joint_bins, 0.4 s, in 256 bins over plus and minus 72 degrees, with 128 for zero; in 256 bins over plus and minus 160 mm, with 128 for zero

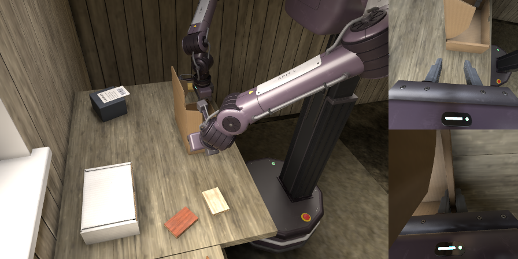R joints 58 27 -98 81 -63 -25 139, 415 -104 834, 0 0 -100, 3 -100 0, 9. L joints 85 50 -126 81 -25 35 44, 498 201 945, -1 -65 -76, -100 -3 4, 44. Torso joints 887. Base. Camera 686 805 1565, -19 -72 -67, -97 25 1

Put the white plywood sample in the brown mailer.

128 128 128 129 127 127 129 113 135 131 127 134 116 118 126 165 128 128 128 128
